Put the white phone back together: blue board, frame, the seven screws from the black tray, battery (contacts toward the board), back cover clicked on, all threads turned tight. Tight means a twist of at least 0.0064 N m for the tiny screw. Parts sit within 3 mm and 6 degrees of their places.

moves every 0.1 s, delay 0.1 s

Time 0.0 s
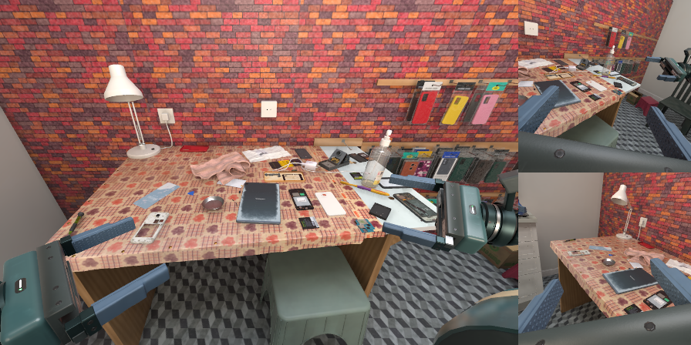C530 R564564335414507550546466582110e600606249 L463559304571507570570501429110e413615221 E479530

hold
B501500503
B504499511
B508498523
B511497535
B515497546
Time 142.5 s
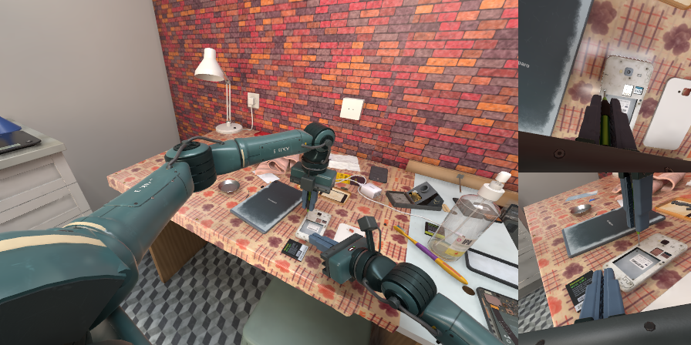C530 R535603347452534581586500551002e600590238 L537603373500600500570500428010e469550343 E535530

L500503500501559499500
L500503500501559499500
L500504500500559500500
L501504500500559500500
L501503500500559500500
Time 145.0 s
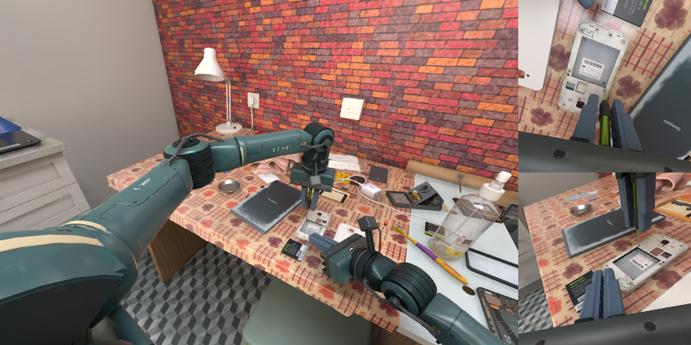C530 R535603347452534581586500551002e600590238 L537603373501600500406501533017e469549343 E535530

L500503499499445500500
R500500500 L499503500499445500500
L500503500499445500500
L500503500500445500500
L500503500500445500500
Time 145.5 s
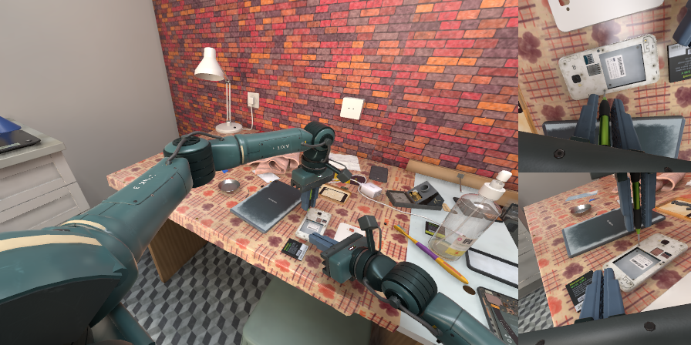C530 R535602347452534581586500551002e600590238 L537602373500600500426500433017e469548343 E535530

L500503500499445500500
L500504499499445500500
L500504499499445500500
L499503500500445500500
L499503500499445501500
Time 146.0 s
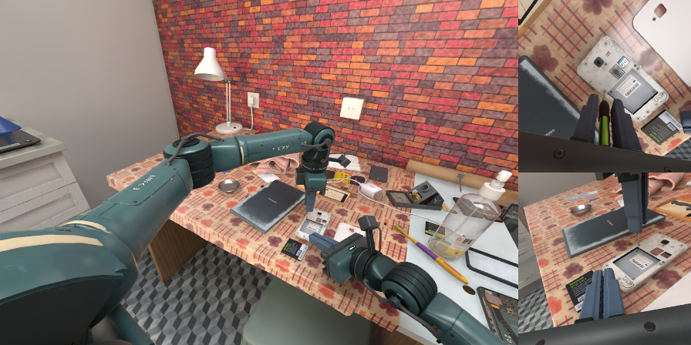C530 R535602347452534581586500551002e600590238 L537602373501600500505500400017e469549343 E535530

L500503500499445501500
L500503500499444500500
L500504500500445500500
L499504500500445500500
L500503499499445501500
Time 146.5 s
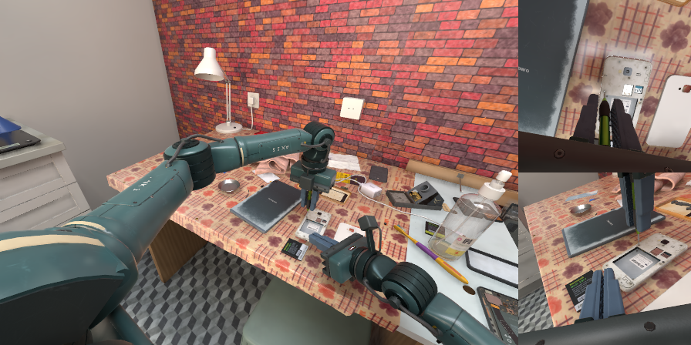C530 R535602347452534581586500551002e601590238 L537602373501600500586500448017e469550343 E535530

L500503499499445500500
L500504500499445500500
L499504500499445500500
L500504500499445501500
L500503500499445501500
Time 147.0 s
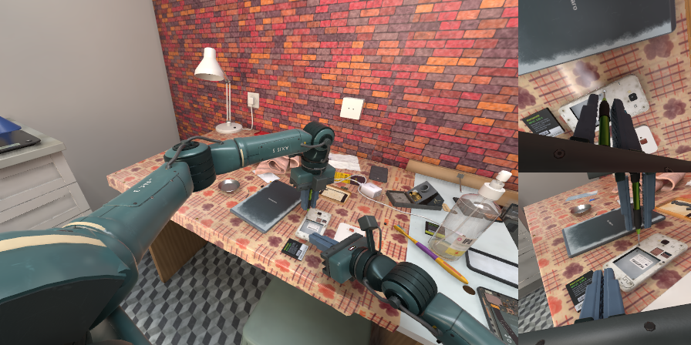C530 R535602347452534581586500551002e601590238 L537602373501600500586500551017e469551343 E535530

L500503500499445500500
L499504500500444500500
L499504499500445501500
L500504499499453501483
L500504500499490500500
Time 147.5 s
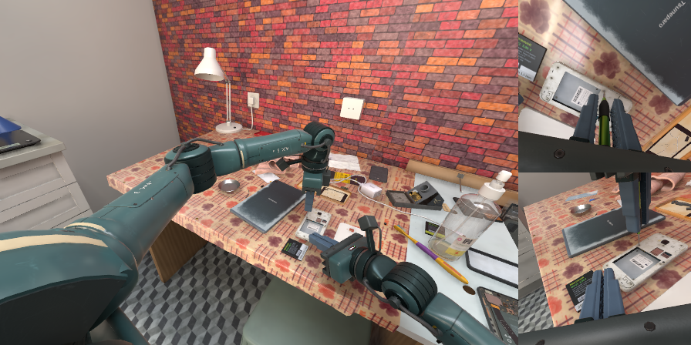C530 R535602347452534581586500551002e601590238 L537602373500600500516500599017e469552343 E535530

L499504500500531500500
L499504500500553500500
L500504500500558500500
L500504500500559500500
L500503500501559500500
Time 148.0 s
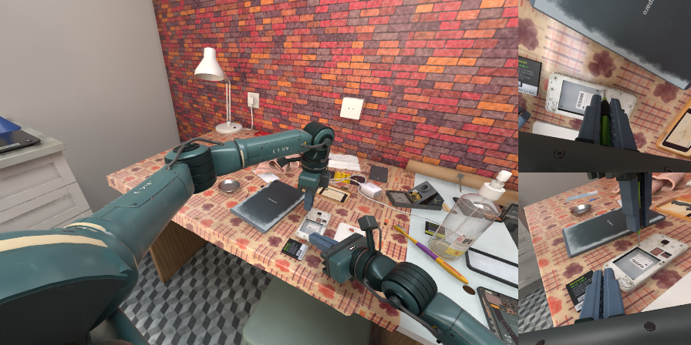C530 R535602347452534581586500551002e601590238 L537602373501600500564500577010e469551343 E535530

L500503500501559500500
L500503500501559500500
L500503500500559500500
L500503500500559500500
L500503500501559500500
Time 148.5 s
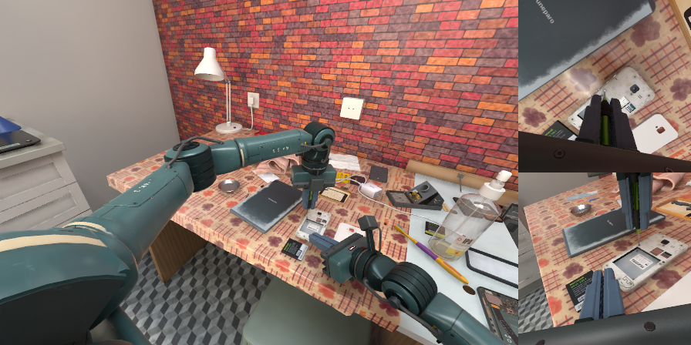C530 R535602347452534581586500551002e601590238 L537602373500600500600500493010e469550343 E535530

L500503500501559500500
L500503500500559500500
L500503500500559500500
L500503500500559500500
L500503500500559500500
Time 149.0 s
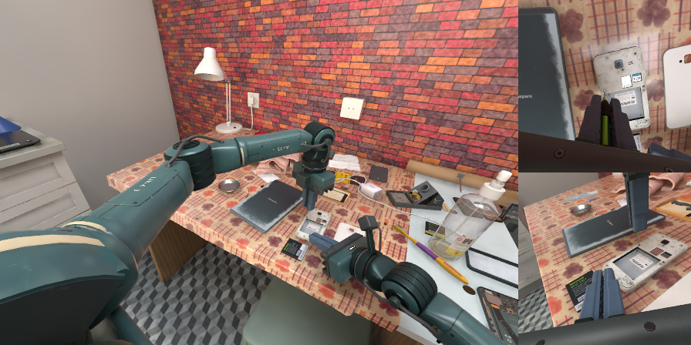C530 R535602347452534581586500551002e600590238 L537602373500600500535500406010e469550343 E535530

L500503500500559500500
L500503500501559500500
L500503500501560500500
L500503500500559500500
L500503500500559500500
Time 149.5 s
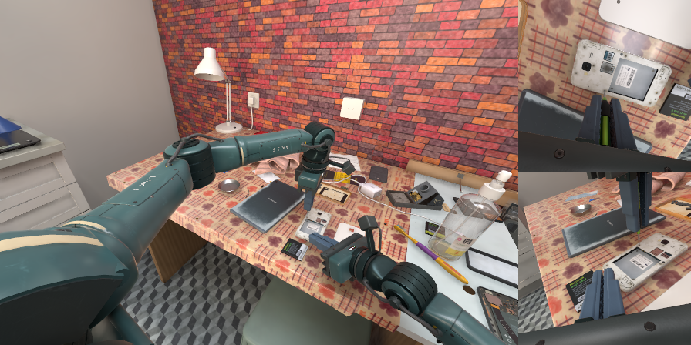C530 R535602347452534581586500551002e601590238 L537602373500600500444500417010e469549343 E535530

L500503500500559500500
L500503500500559500500
L500503500500559500500
L500503500501559500500
L500503500501559500500
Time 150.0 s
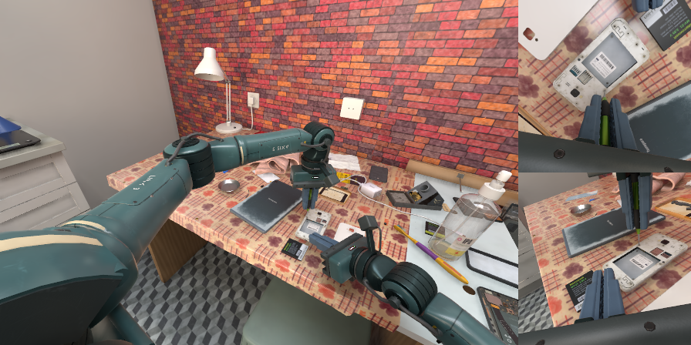C530 R535602347452534581586500551002e600590238 L537602373501600500400501506010e469549343 E535530

L500503500501559501500
L500503500500556501500
L500503500500536501500
L500503500500514500500
L500503500500503500500
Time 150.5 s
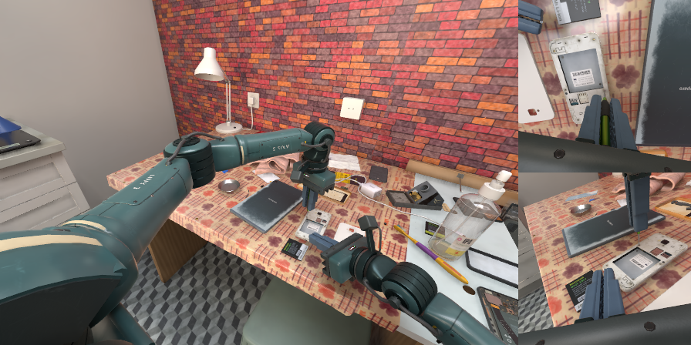C530 R535602347452534581586500551002e600590238 L537602373500600500446500584010e469548343 E535530

hold
hold
hold
L500503500500477500510
L500503500500453500507e499498500
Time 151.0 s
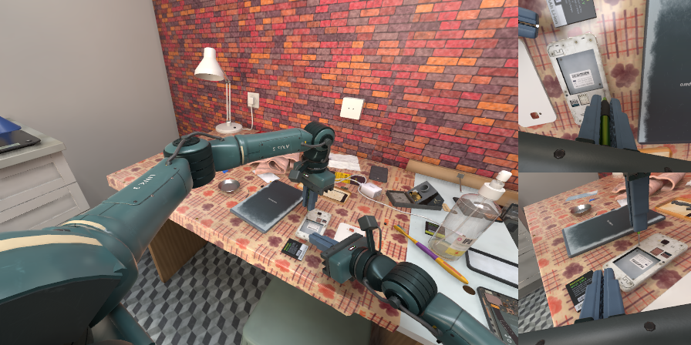C530 R535602347452534581586500551002e600590238 L537602373500600500447500585010e469548343 E535530

L499504500499442500500
L499504500499442500500
L500504499499441500500
L500504499499441501500
L500504499499441501500
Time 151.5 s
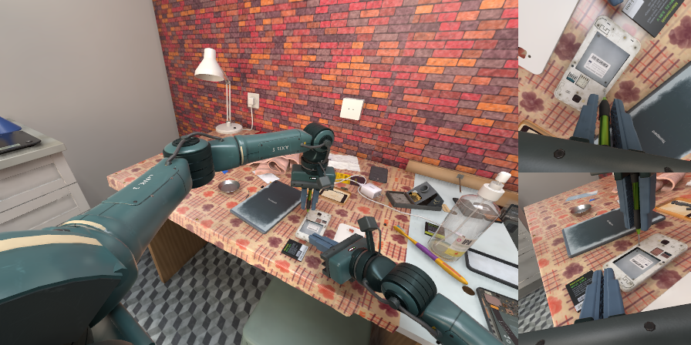C530 R535603347452534581586500551002e600591238 L537603373501600500400501497017e469549343 E535530

L500504500499441500500
L500504500500441500500
L499504500500441500500
L500505500499441500500
L499505500499441500500
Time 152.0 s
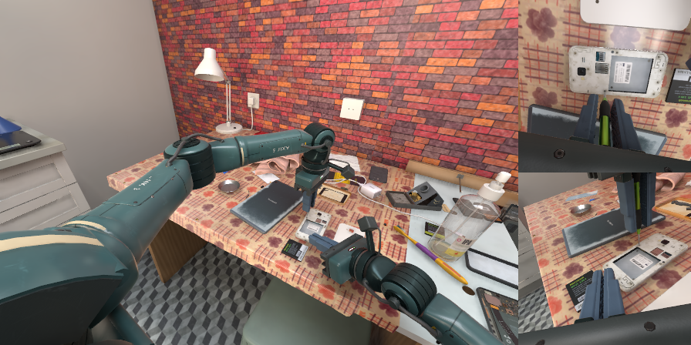C530 R535603347452534581586500551002e600591238 L537603373500600500452500412017e469549343 E535530

L500505500499441500500
L500505499499441501500
L500505499499441501500
L499505500499441500500
L499506500499441500500
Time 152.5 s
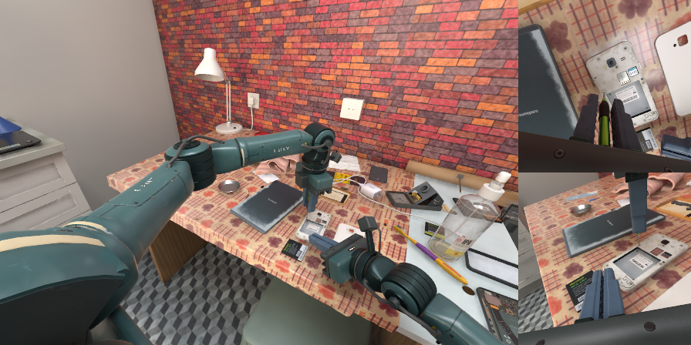C530 R535603347452534581586500551002e600591238 L538603373500600500552500415017e469550343 E535530

L499506500499441501500
L500506499499441501500
L499506500499441501500
L499506500499441500500
L499506500499441500500
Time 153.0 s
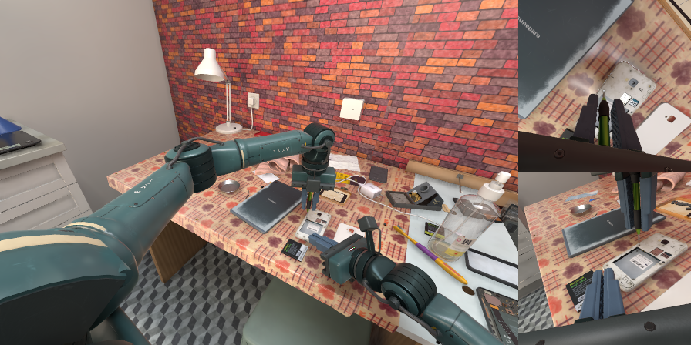C530 R535603347452534581586500551002e600591238 L537603373500600500600500492017e469551343 E535530

L499506500499441501500
L499507500499441501500
L500507499499441501500
L499507499499441501500e500501500
L499507500499441501500
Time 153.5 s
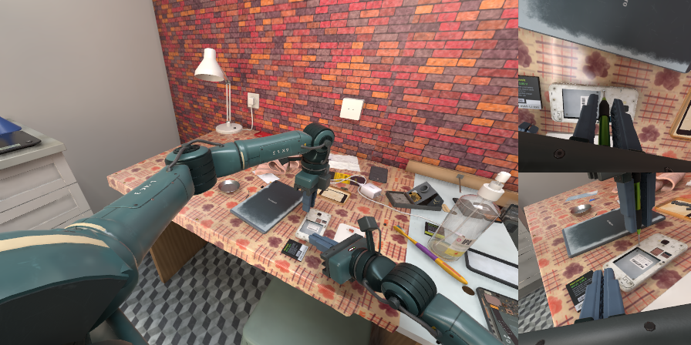C530 R535603347452534581586500551002e600591238 L538603373501600500557500582017e469552343 E535530

L499507500499449501482
L499507500500487500500
L499507500500529500500
L499507500500553501500
L499507500500558501500
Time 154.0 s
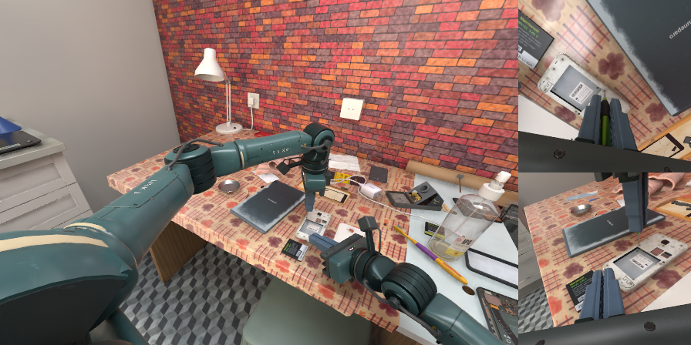C530 R535603347452534581586500551002e600591238 L538603373501600500517500598011e469552343 E535530

L499507500500559501500
L499507500500560500500
L499507500500560500500
L499507500501559500500
L500507500501559501500
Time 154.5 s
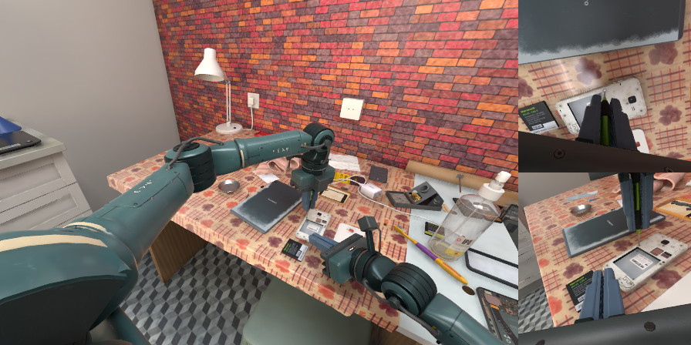C530 R535603347452534581586500551002e600591238 L537603373501600500597499525010e469551343 E535530

L500507501500559501500
L500507501500559500500
L500507501500559500500
L500507500501559500500
L500507500501559500500
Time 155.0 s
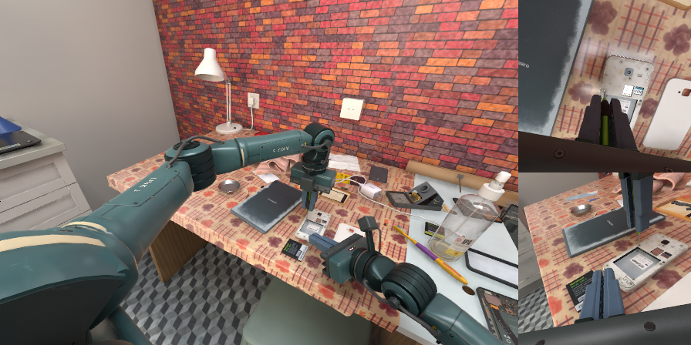C530 R535603347452534581586500551002e601591238 L537603373500600500577500436010e469550343 E535530

L500507500500559500500
L500507500500559500500
L500507500500559500500
L500507500500560500500
L500507500500560500500
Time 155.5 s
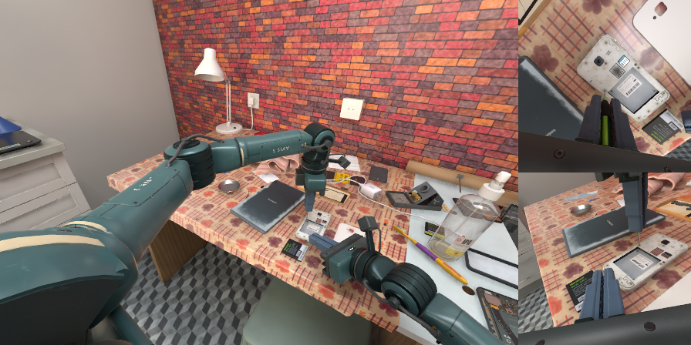C530 R535603347452534581586500551002e600591238 L537603373500600500473500404010e469549343 E535530

L500507500500559500500
L500507500500559500500
L500507500500559501500
L500507499500559501500
L500507499500560501500
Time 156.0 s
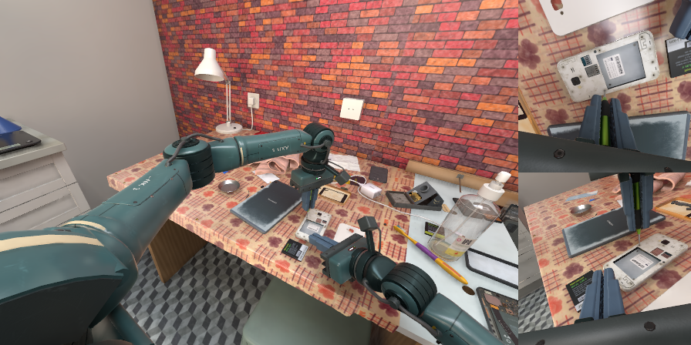C530 R535603347452534581586500551002e600591238 L537603373500600500403500475010e469549343 E535530

L500507499500560500500
L500507500500560500500
L499507500500559501500
L499507500500555501500
L499507499500536501500
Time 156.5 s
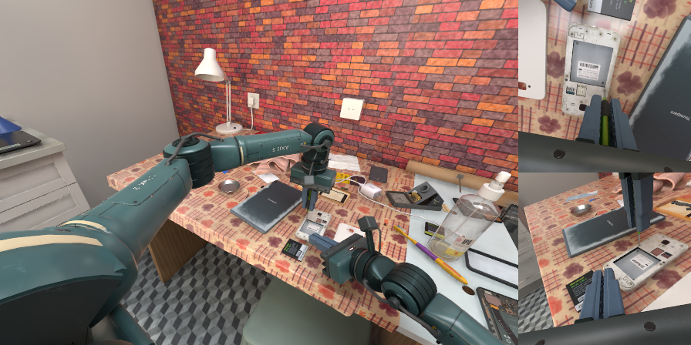C530 R535603347452534581586500551002e600591238 L538603373501600500423501564010e469548343 E535530

hold
hold
L499507500499501501500
hold
hold
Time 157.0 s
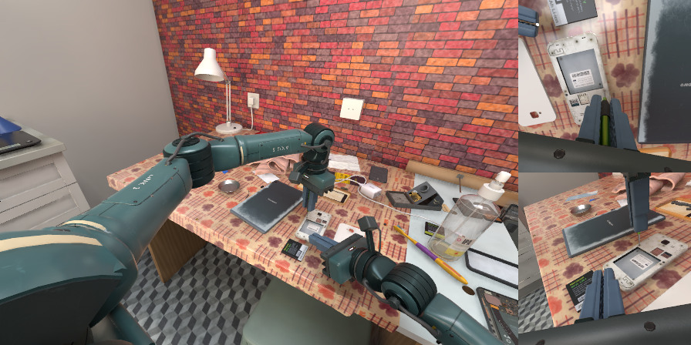C530 R535603347452534581586500551002e600591238 L538603373501600500447500585010e469548343 E535530

R492502514
R485504526500499500500
R483505529
R488505524
R492506515
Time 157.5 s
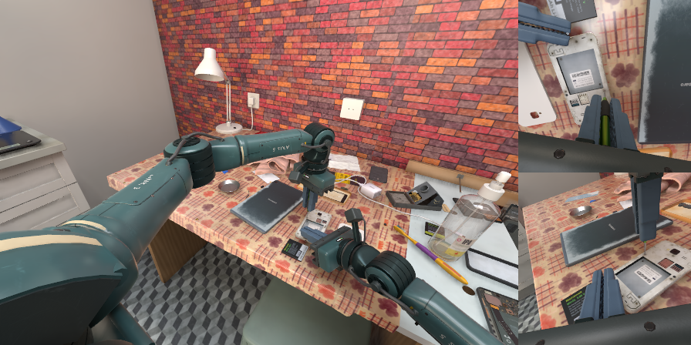C530 R530604356451534580585500552002e594588248 L538603373501600500447500585010e469548343 E535530

R496507508
R499508503
R500506501
R500504500
hold
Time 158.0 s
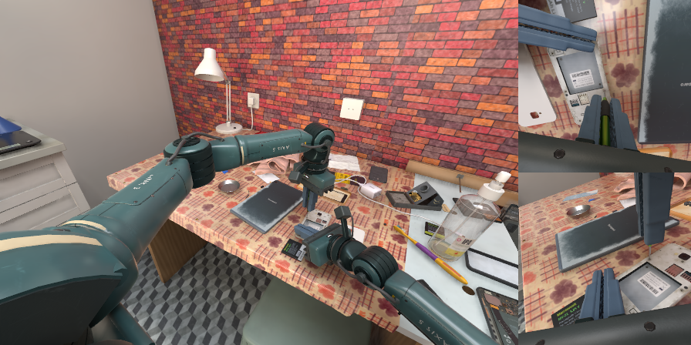C530 R528607359451534580585500552002e592589249 L538603373501600500447500585010e469548343 E535530

hold
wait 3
R501502501
hold
hold
hold
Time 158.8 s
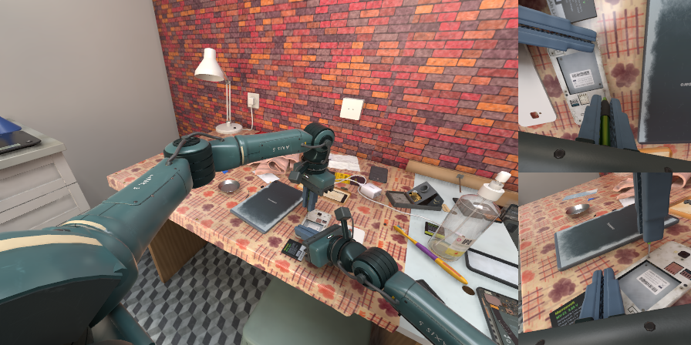C530 R528608359451534580585500552002e592589249 L538603373501600500447500585010e469548343 E535530

R499500500499500499500
R499499500
R499500500
hold
hold
hold
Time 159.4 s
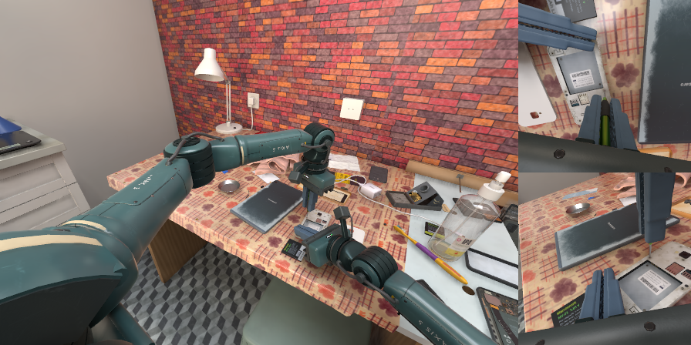C530 R528607359451535580585500552002e592589249 L538603373501600500447500585010e469548343 E535530

R500504501
R500505501501500501500
R500504501
R500503501
R499501502
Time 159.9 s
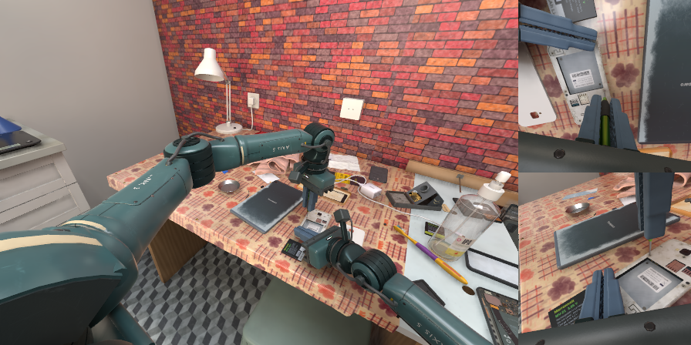C530 R528609359451534580585500552002e591589249 L538603373501600500447500585010e469548343 E535530

R499501502
hold
R500502501
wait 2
R500502500499500500511
hold
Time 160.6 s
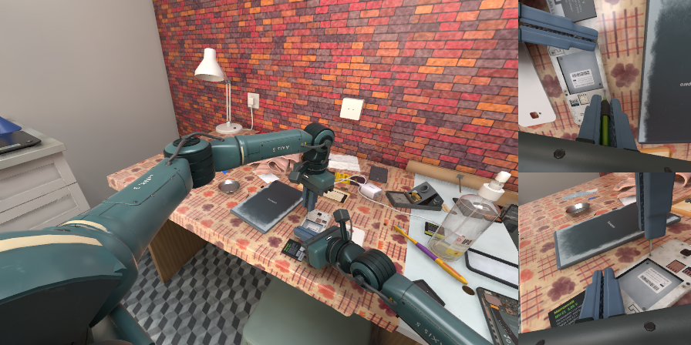C530 R528609359451534580585500552006e591589249 L538603373500600500447500585010e469548343 E535530

hold
hold
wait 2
R505496495500501499500 L499501499
R510489487499501499506 L499495499
R517485477498501500500e522499481 L499491499
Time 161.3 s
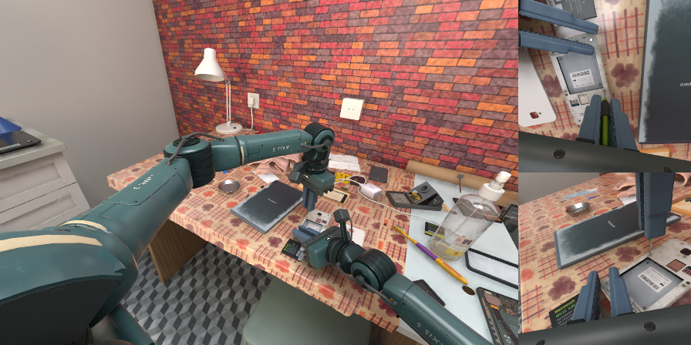C530 R528609358451534580586500552013e592590248 L537603373500600500447500585010e469548343 E535530

R521486470496502501500e526497476 L500490499500497500500
R521492474491504503500 L499494498500480500500
R516497483486507505500 L499496497500461500500
R513500489484509506500 L498499496500449500500
R514501490484510506500 L497500495500446500500
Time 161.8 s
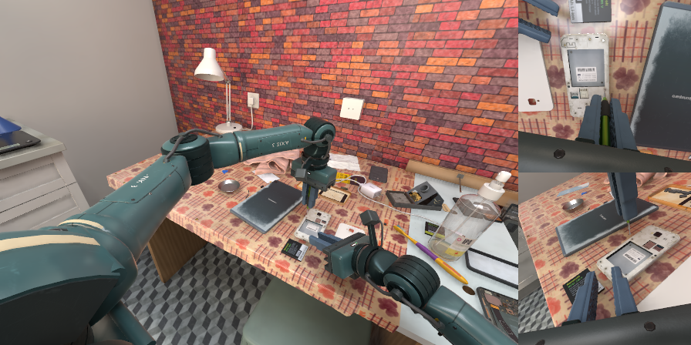C530 R538603346455542579588509546019e601589239 L537599372500600500426500567010e468547343 E535530

R515501490484511506500 L497501495499444500500
R515500490484511505500 L497500495499444500500
R514501489484511505500 L497500494499444500500e495497501
R514500489485512504500 L497500495500444500500
R515501489485512504500 L497500495500444500500
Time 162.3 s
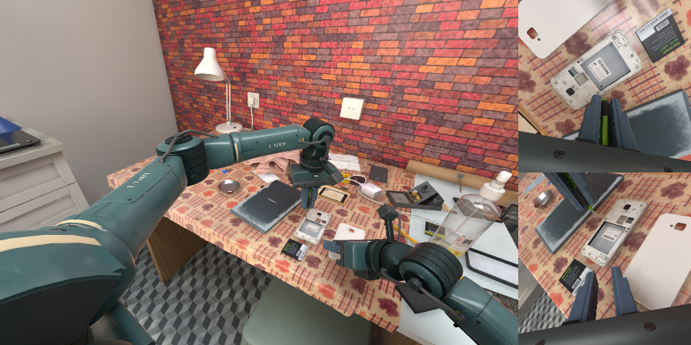C530 R545603341464560572593529522019e602588239 L535599369500600499403500475010e465547343 E535530

R515500490486513504500 L497500495500444500500
R515501490486514503500 L497501495500444500500
R515500489486514503500 L497501495500444500500
R515499489487514503500 L497500495499444500500
R515500489487514503500 L497500495499444500500
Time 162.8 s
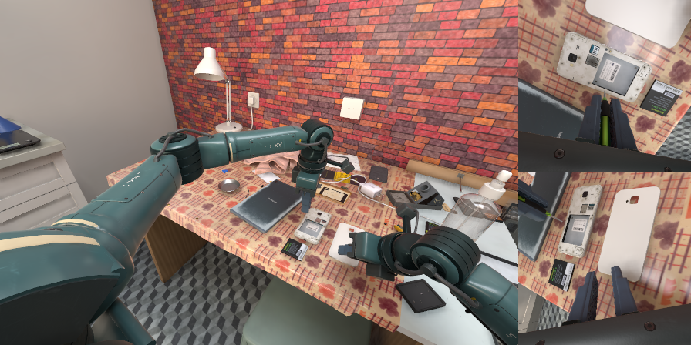C530 R554603334476576560592538488019e604585240 L534599366500600500479500402010e462547344 E535530

R515500489487515502500 L497500495500445500500
R515500489488516501500 L497501495500445500500
R515500489488516501500 L497500494499444500500
R515500489488516501500 L497500494499444500500
R515499489489516500500 L497500495500444500500
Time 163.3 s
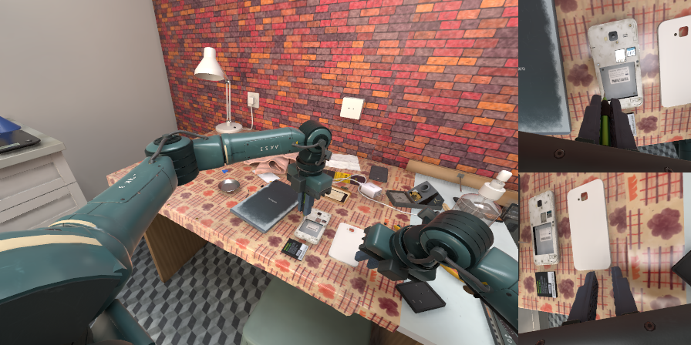C530 R561603329487587548584535458019e604582242 L532599364500600500563500423010e460548344 E535530

R515499489490517499500 L496500495500444500500
R515499488490517499500 L496500495499444500500
R515499488490517499500 L497500495499444500500
R515499488490517498500e502489504 L497501495499444501500
R515499489491517498500e507481504 L497500495500444501500
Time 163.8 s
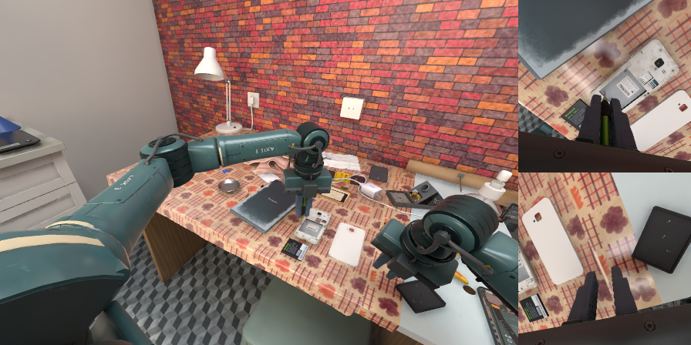C530 R569602322501595531564523427019e604578245 L530599361500600500598500522010e457549344 E535530

R516499489492518497500e510477503 L497500495500444500500
R516499488492518497500e510475504 L497501495500444500500
R514499488492518496500e509474504 L497500495499444500500
R513500489493517496500e507475504 L498500495499447500500
R509501493495512497500e504483503 L498500496500464500500
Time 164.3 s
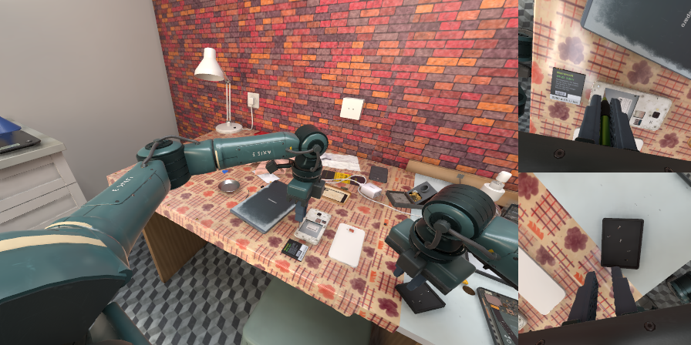C530 R577602316514598514538508408019e609566247 L529599358500600500534500594010e455550344 E535530

R505502497497506498500e501492502 L499501498500483500500
R502502498498503499500e500497501 L500501499500492500500
R502501498499503499500 L500501500500494500500
R502502498499503499500 L501501499500495500500
R502502498499503499500e501497501 L504500497500496500500e507526496
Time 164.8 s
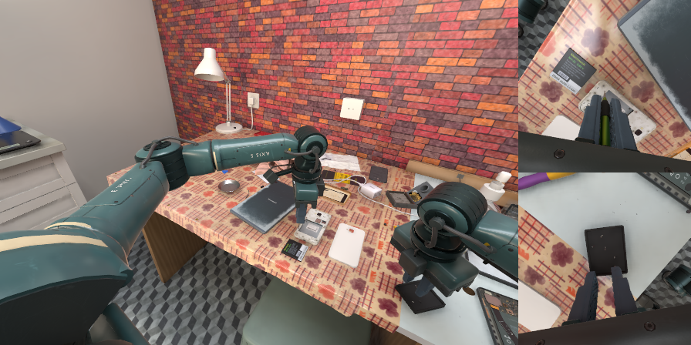C530 R579603315518598508529503404019e609563248 L528600358500600500507500600010e455551344 E535530

R502502498499503499500e501496501 L503500497500495500500e511552491
R503501499499503499500e501496501 L497504500499493500500e512555488
R502501499499503499500e500497501 L495504501500492500500e509539489
R502503498499503499500e501497500 L497502500500494501500e508525491
R503511497e503497497 L499500500500496501500
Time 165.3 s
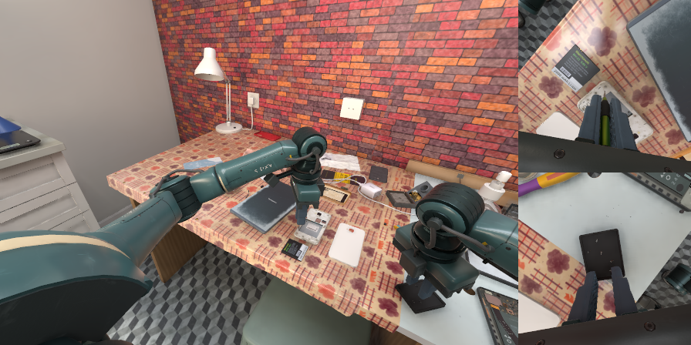C530 R580604314520598506523501403019e609562248 L528600357501600500496500600010e459569340 E535530

R504517497e504497496
R503513498e503498497 L500500500
Re501500499
hold
hold
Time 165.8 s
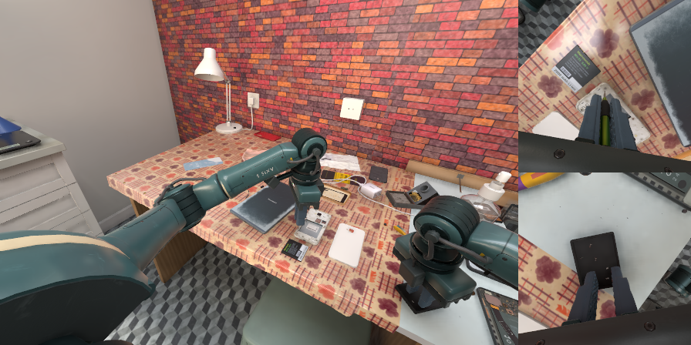C530 R582609313521598505522500402019e611561247 L528601357500600500492500600010e461572338 E535530

R500502499500506501490 L500502500
R501503498500511501500 L499504501
R501503499500509500500 L499505501
R500503500500504500500 L500505500
R500504500
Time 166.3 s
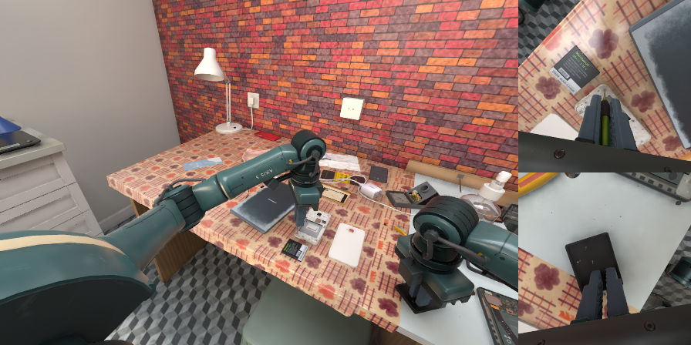C530 R582610312521598502511500401007e610562247 L528602357500600500492500600010e460573338 E535530

R500504500
R500505500 L500503500
R500504500
R500503500
hold
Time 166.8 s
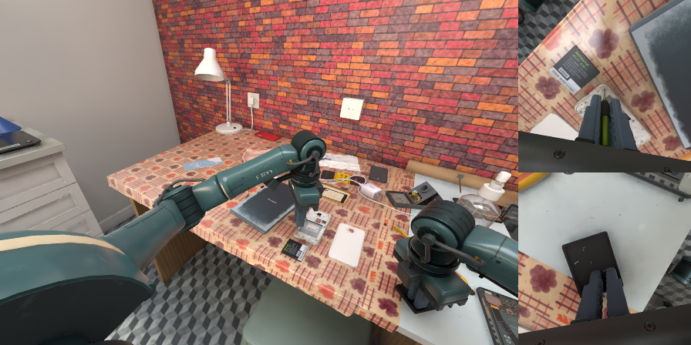C530 R582612312521598502510500401007e610563247 L528602358500600500493500600010e460573338 E535530

hold
R500499500 L500502499
R500498500 L499502499
R501498500
hold
R501501501 L500503500
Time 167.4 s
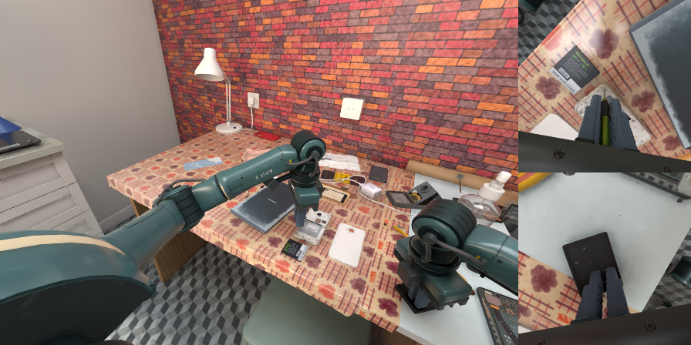C530 R582611312520598502510500401007e610563247 L528602357500600500493500600010e460573338 E535530

R500503501
R500503500
hold
hold
R500501500499500500497
hold
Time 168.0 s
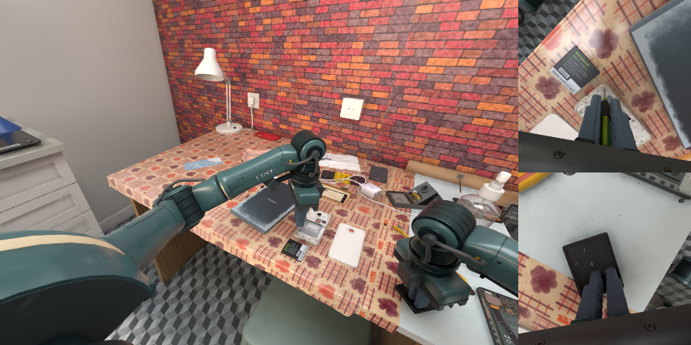C530 R582612312520598503510500401007e610563247 L528602357500600500493500600010e460573338 E535530

hold
hold
hold
hold
R500501500500500500508
